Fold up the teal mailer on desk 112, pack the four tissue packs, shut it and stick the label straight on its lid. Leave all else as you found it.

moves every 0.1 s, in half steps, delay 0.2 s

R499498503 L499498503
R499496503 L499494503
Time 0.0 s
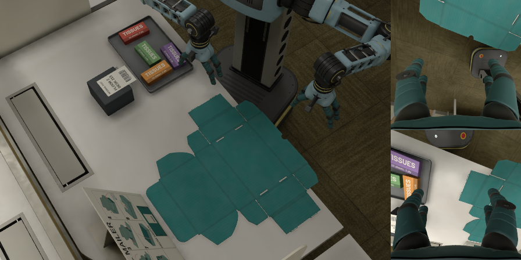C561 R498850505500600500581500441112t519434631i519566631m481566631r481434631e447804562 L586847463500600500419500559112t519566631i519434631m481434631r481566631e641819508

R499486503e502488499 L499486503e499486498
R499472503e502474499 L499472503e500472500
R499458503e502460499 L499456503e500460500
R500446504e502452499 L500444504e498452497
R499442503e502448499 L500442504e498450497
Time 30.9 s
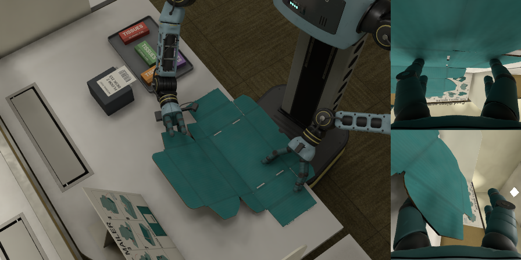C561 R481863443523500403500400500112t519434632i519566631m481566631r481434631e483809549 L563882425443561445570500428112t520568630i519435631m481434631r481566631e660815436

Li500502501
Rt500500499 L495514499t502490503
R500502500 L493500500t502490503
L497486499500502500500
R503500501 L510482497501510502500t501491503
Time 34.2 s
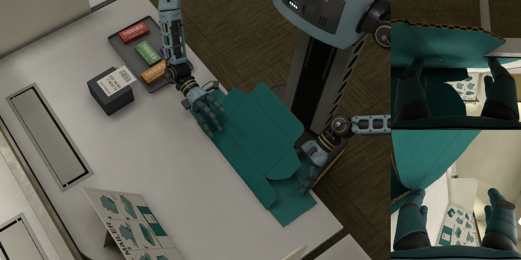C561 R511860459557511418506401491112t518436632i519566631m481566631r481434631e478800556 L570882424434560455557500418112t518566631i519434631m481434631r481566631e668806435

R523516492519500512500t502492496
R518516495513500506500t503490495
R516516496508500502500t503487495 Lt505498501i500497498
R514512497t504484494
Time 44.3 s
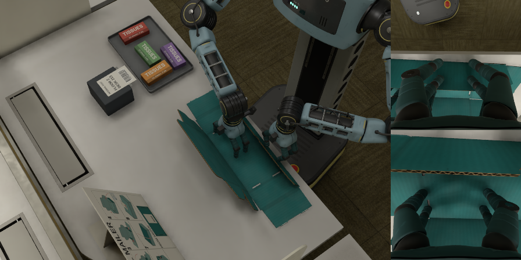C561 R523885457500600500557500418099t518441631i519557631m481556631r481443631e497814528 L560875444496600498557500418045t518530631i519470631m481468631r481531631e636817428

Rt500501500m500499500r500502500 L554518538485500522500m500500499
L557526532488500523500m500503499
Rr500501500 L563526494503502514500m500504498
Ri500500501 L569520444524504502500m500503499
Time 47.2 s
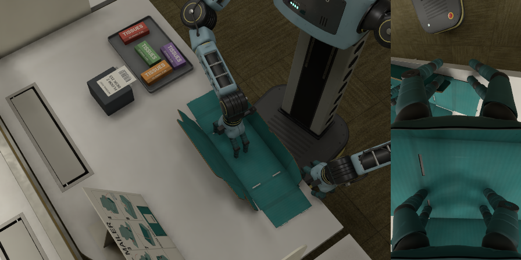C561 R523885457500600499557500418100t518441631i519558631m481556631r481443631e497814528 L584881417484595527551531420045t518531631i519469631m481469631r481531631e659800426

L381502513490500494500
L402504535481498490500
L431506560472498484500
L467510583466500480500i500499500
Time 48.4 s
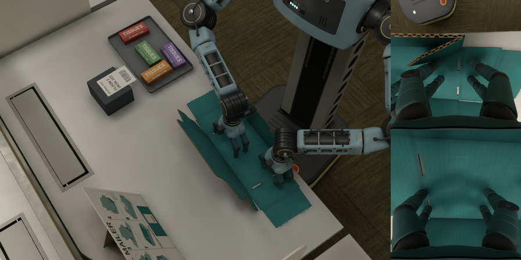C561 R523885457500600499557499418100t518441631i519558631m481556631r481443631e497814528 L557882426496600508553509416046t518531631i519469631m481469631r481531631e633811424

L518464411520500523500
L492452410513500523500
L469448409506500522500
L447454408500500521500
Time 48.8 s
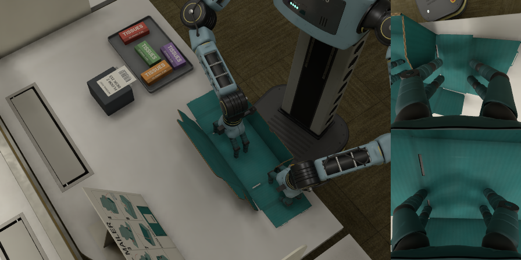C561 R523885457500600499557499418100t518441631i519558631m481556631r481443631e497814528 L561879411483595526550531419046t518531631i519469631m481469631r481531631e639808423

L436466408496500521500
L424480415491500521500
L412494423490500522500
L404504433487500521500
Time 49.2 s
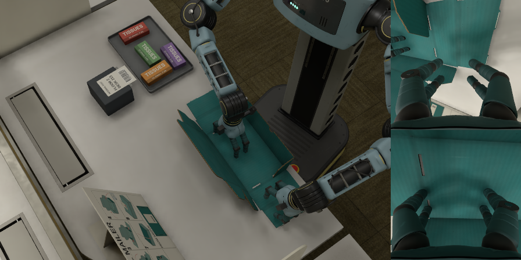C561 R523885457500600499557499418100t518441631i519558631m481556631r481443631e497814528 L554870394470591528545540420045t518531631i519469631m481469631r481531631e631806421

L403516443488500519500
L422540480488500511500
L447562521
L500556541e543536503
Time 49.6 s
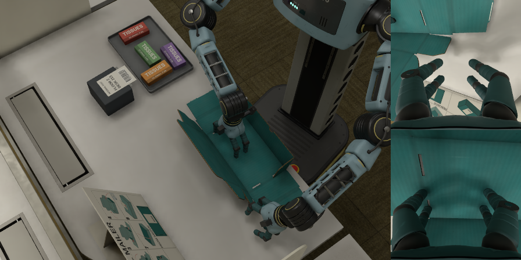C561 R523885457500600499557499418100t518441631i519557631m481556631r481443631e497814528 L538870381458588524539541418045t518531631i519469631m481469631r481531631e611805423

L547534542496498500500
L578514552494498497500
L582506571492496493500
L566506591489496488500i500499500
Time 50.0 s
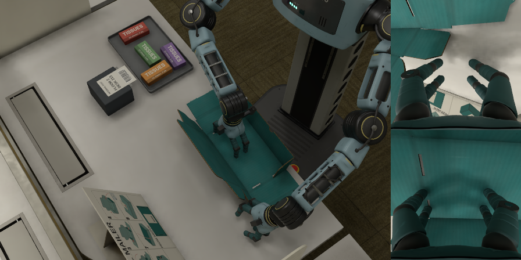C561 R523885457500600499557500418100t518441631i519558631m481556631r481443631e497814528 L533878384456588521539539416045t518531631i519469631m481469631r481531631e612809425

L546506605491496484500i500499500
L525506608494496478500
L511510604499496470500
L494510591496496465500
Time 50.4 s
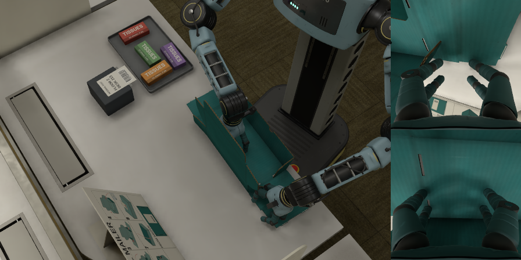C561 R523885457500600499557499418100t518441630i519557631m481556631r481442631e497814528 L546879396460591514543532415045t518531631i519470631m481469631r481531631e635810424

L480508574490496462500
L456510555484496463500e411506502
L437510538480498465500
L442510524483498475500m500498500
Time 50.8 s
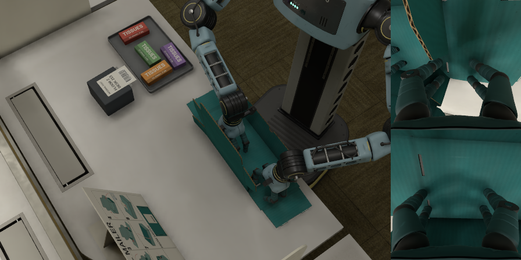C561 R523885457500600499557499418100t518441630i519557631m481556631r481442631e497814528 L548881415479597509550519416045t518531631i519469631m481470631r481531631e633811424

hold
L508498493502500503500m500497500
L545492479514502520500
L560490459518504531500
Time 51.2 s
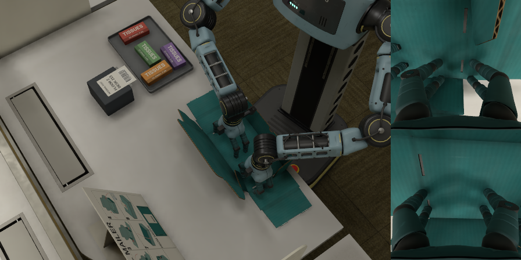C561 R523885457500600499557499418100t518441631i519558631m481556631r481443631e497814528 L540883420494600500553503416045t518531631i519469631m481470631r481531631e617812425

L551490443516504537500
L531490434513506539500m500501500
L518490430508506539500
L509492447505504529500
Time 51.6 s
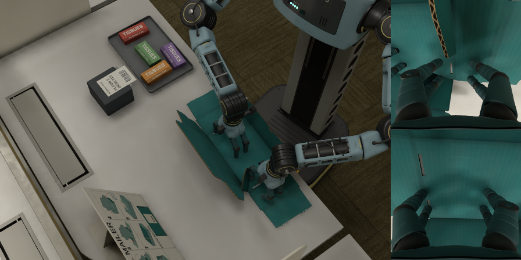C561 R523885457500600499557499418100t518441631i519558631m481556631r481443631e497814528 L548881414480598508550517415045t518531631i519469631m481468631r481531631e632810424

hold
L500498491
Rt500502501i500498500m500498500r500502500
Rt500501501i500499500m500501500r500501500
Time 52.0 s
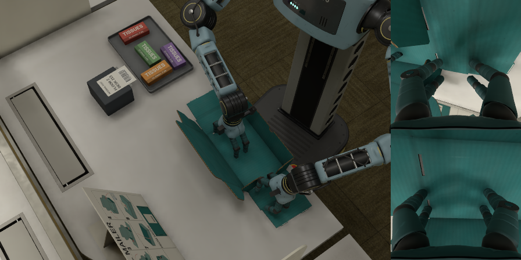C561 R523885457500600499557499418100t518441631i519558631m481556631r481443631e497814528 L550880405462592513544530415045t518531631i519469631m481468631r481531631e639809424

Rt500502501i500498500m500498500r500502500
R499520505t500503501i500497501m500496501r500504501 L501500502t500504500i500497500m500497500r500503500
R499502505t500512502i500484502m500484502r500516502 L526486508497494490500
R498480508t500522502i500468501m500468501r500532501 L559468519495488480500t500503500m500498500
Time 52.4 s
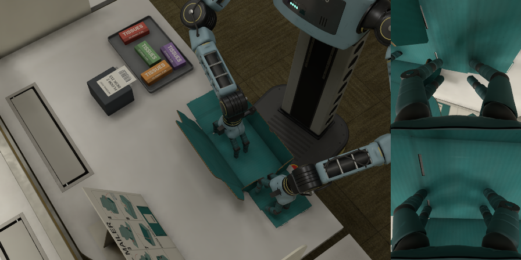C561 R523885457500600500557500418100t518441631i519557631m481556631r481442631e497814528 L550880405462592513544530415045t518531631i519469631m481469631r481531631e639809424

R502458536495496496500t500532501i500453497m500453496r500548497 L583452529495482471500
R508442574488492491500t500528497i500459492m500459491r500541492 L592444535494480469500
R516436608483488487500t500532490i500462483m500462483r500538483e443502618 L582434547495478466500
R524440622483488487500t500498499i500514501m500515502r500486501e458514632 L569426560494478465500
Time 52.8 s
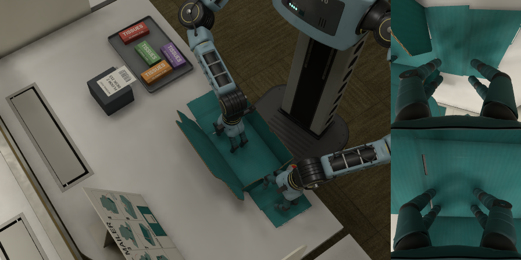C561 R522882459501600499558499418053t518462633i519531633m481530632r481469632e495813530 L558876406470595509551524417051t518534631i519466631m481466631r481533631e646805423

R521456594489490488500e479514600 L544442549496484472500
R513478550 L522468527
hold
R502500503
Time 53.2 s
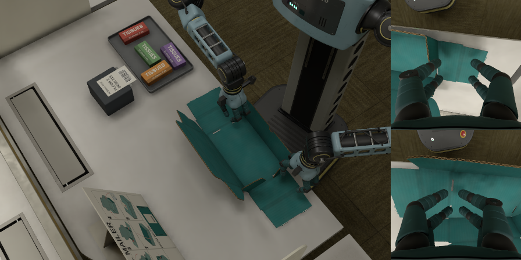C561 R526872477508599490562487423028t518475630i519519629m481520629r481480629e486814550 L571864415488599502564510424052t518534631i519466631m481466631r481533631e653799423

hold
L502498503
hold
hold
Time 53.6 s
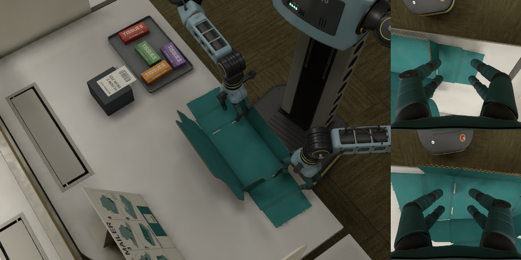C561 R527871478510599490563486424045t518469631i519531631m481531631r481469631e486815552 L572863416490600503565508425052t518534631i519466631m481466631r481533631e652799422

hold
R511482540494496497500 L518474527497494490500
R524468578489494493500e490498584 L532454548495488480500
R546476605484492488500e501506610 L531456547494488481500
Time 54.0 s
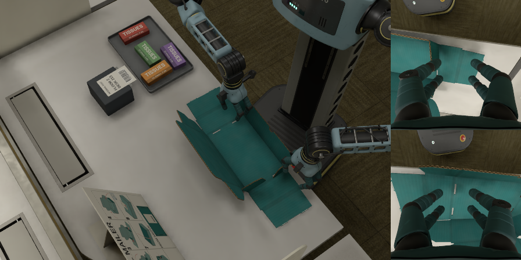C561 R527871479510599490563486424046t518469631i519531631m481531631r481469631e486815552 L572863416490600503565508425052t518534631i519466631m481466631r481533631e653798422

R563502607486490487500e514514609 L517474530
R577526599487490489500e524516599
R579538586489490488500e528514585
R557530560e521510557
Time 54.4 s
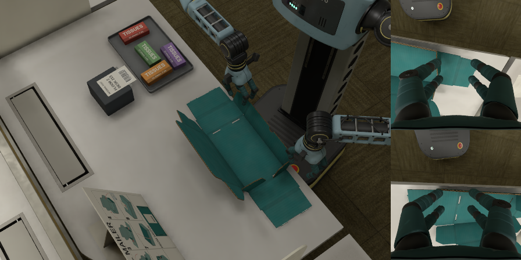C561 R533868493516597482565476428046t518469631i519531631m481531631r481469631e486815569 L576857422499600499570500428052t518534631i519466631m481466631r481533631e653797422

R530516532
R509504511
hold
hold
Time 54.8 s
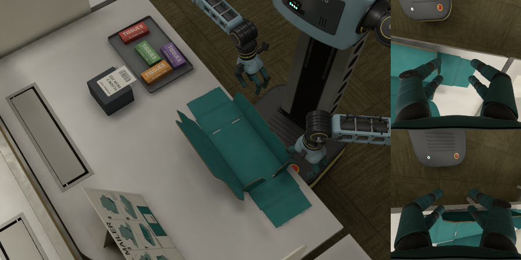C561 R544873504521595478567469432046t518469631i519531631m481531631r481469631e490817580 L576857422500600500570500429052t518534631i519466631m481466631r481533631e653797422

hold
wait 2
L504498502
hold
hold
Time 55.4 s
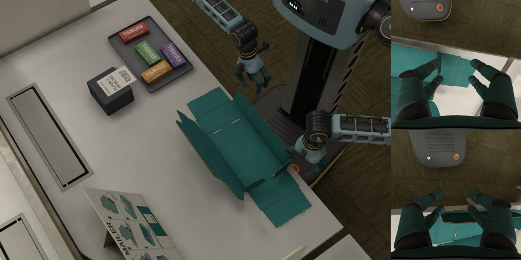C561 R544873505522595478567469432046t518469631i519531631m481531631r481469631e490817580 L576857422500600500570500429052t518534631i519466631m481466631r481533631e653797422

hold
B500500499
B502502489
B506505472
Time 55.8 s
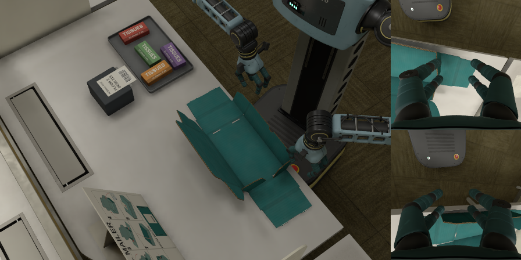C561 R544873505522595478567469432046t518469631i519531631m481531631r481469631e490817580 L577856422500600500570500429052t518534631i519466631m481466631r481533631e653797422

B510508454
B512510445
B512510445
B510509453
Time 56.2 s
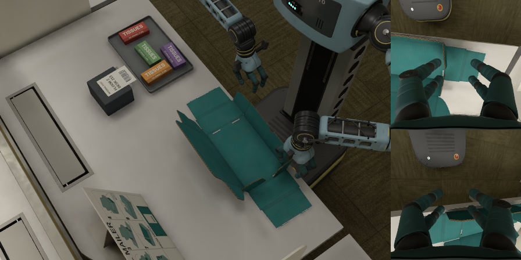C561 R541873506519595476560469426046t518469631i519531631m481531631r481469631e493817585 L565856421500600500563500422052t518534631i519466631m481466631r481533631e644797415

B506506469
hold
hold
hold
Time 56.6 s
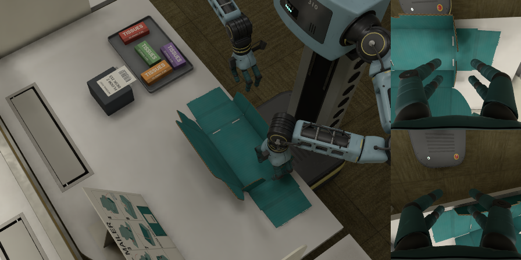C561 R537873508517595474550469419046t518469631i519531631m481531631r481469631e501817593 L552857421500600500553500415052t518534631i519466631m481466631r481533631e627797404

hold
hold
hold
hold
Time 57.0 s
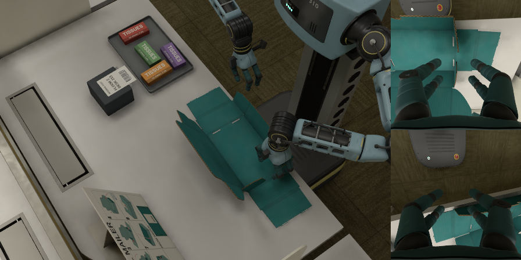C561 R538873508517595474551469419046t518469631i519531631m481531631r481469631e501817594 L552856421500600499553500415052t518534631i519466631m481466631r481533631e627797404

hold
R501528502 L499528503
R501554502 L497554502
R501550502 L497550502
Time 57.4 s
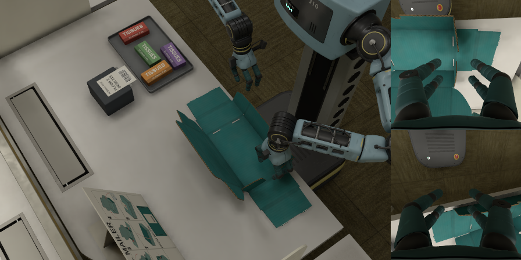C561 R538873508517595474551469419046t518469631i519531631m481531631r481469631e501817593 L552857421500600499553500415052t518534631i519466631m481466631r481533631e627797404

L500526500
R501508502498500501500
hold
R501500502
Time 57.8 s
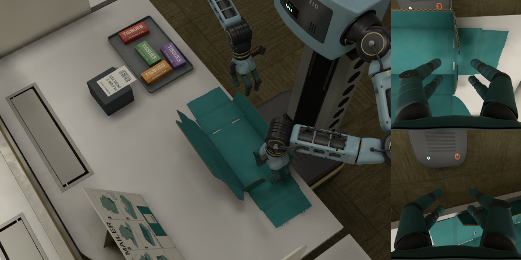C561 R538880508517595474551469419046t518469631i519531631m481531631r481469631e502819594 L551864421500600500553500415052t518534631i519466631m481466631r481533631e626800405

L501506502
R501498502 L499536503
R500498504 L500570504
L501596506
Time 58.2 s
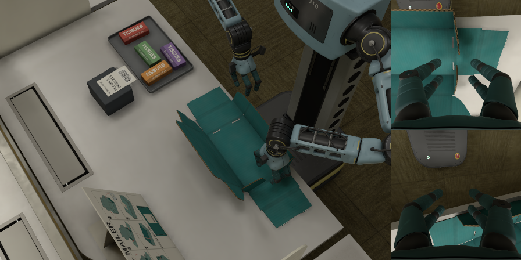C561 R538881508516595474551469420046t518469631i519531631m481531631r481469631e503819594 L552865421500600499553500415052t518534631i519466631m481466631r481533631e626800405

R495500503 L502602503
R467500491 L502586503
R438500476 L502562503
R424500451 L501534502
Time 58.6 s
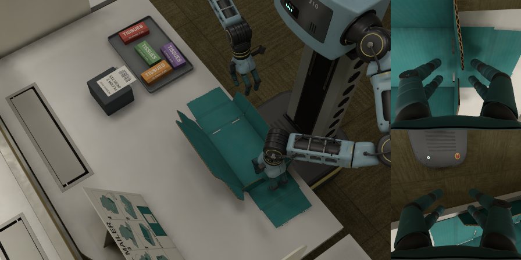C561 R537880508516595474551469420046t518469631i519531631m481531631r481469631e502819594 L551881421500600500553500415052t518534631i519466631m481466631r481533631e624805407

R426500432e477506444 L503520501500500500500
R439500413 L503520501
R453500402504500502500 Lt500498501i500498501m500498501
R468500396507500505500 Lr500500501
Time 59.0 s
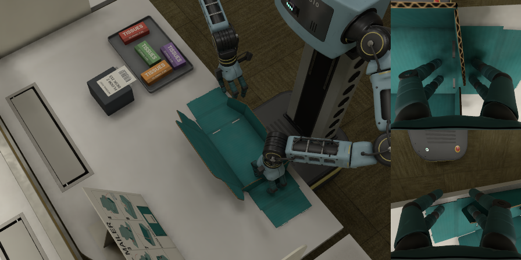C561 R525881500517595474551469420046t518469631i519531631m481531631r481469631e500818590 L551884422500600500553500415052t518535631i519467630m481468630r481534631e623807408

R481502398511500507500 Lm500497502
R506504414519500512500 Li500497502
R530504432526502517500 Lt501498500m500497501
R557506451530502520500 Lt501497500m500496501r500501500
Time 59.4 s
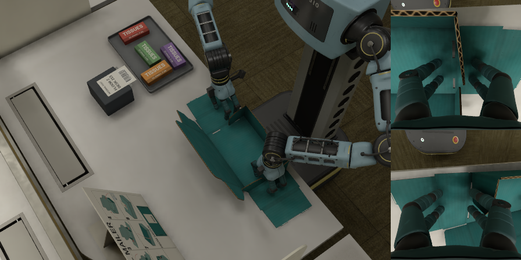C561 R519881483514597478552474418045t518469631i519531631m481531631r481469631e498822572 L551884422500600499553499415052t518535631i519467630m481467631r481534631e623807408

R570506465531500522500
R557506479521500516500 Li500496501m500496501
R528502493508500507500
R478498510490500494500 Lm500496501
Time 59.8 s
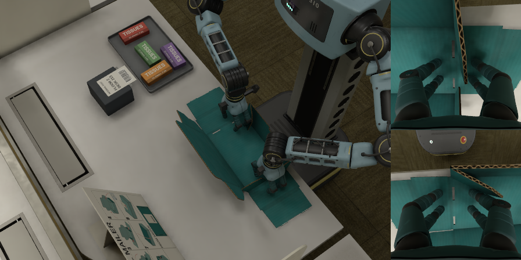C561 R527882475505600494553492416045t518469631i519530631m481531631r481469631e502825552 L551884421500600500553500415051t519535631i519467631m481467631r481533631e623807408

R440492528478500485500 Lt500498501r500502501
R424492553468500479500 Lr500503501
R431488569465500479500e463474645 Lm500496501
R432478566468500484500
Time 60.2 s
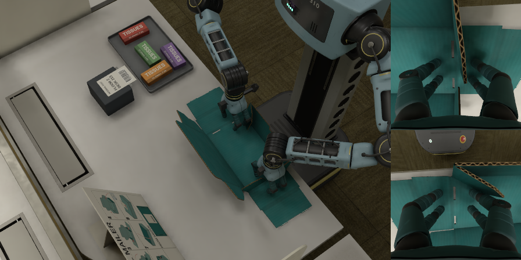C561 R526882476505600492553491416046t518469631i519531631m481531631r481469631e502825553 L551884421500600500553500415052t519534631i519466631m481466631r481533631e623807408

R427464553472500491500
R414452531476498498500 Lr500503500
R403448512479498503500
R392454493480500509500 Li500496501m500495500
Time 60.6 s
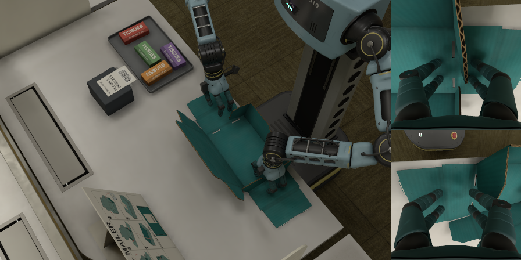C561 R512877488515594471551467420046t518469631i519531631m481531631r481469631e496820577 L551884421500600500553500415051t519534631i519467631m481467631r481533631e623807408

R388466481482500513500
R389482467484500516500
R392492456485500518500
R397504444486500520500 Lm500496501
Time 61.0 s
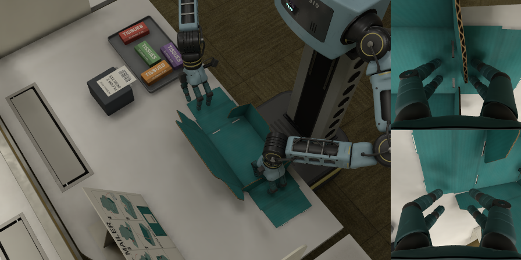C561 R496870487512591461553461425046t518469631i519531631m481531631r481469631e493814584 L551884421500600500553500415051t519534631i519466631m481466631r481535631e623807408

R407516438488500519500e492506449 Lm500496501
R448542437492500514500
R498562448 Li500495501r500500501
R543554487 Lr500499500
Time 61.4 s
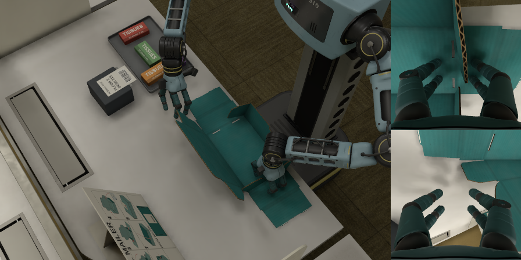C561 R476871477502588452558460429046t518469631i519531631m481531631r481469631e492814578 L551884421500600500553500415051t519534631i519466631m481465631r481535631e623807408

R571532528502502503500
R589512546506504506500 Lt499498500
R601506539510504506500 Lm500497501
R610508515516504504500
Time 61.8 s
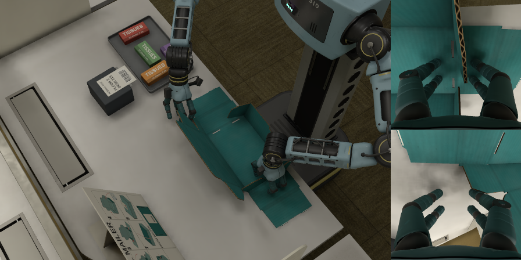C561 R482878476499588452559462429046t518469631i519531631m481531631r481469631e494817575 L551884421500600500553500415051t519534631i519466631m481465631r481535631e623807408

R610506495522504501500
R605508474528504496500 Lm500497501r500499500
R594508463532504491500e514526407 Lt500498500
R574508453534504492500e513516389 Lm500498501
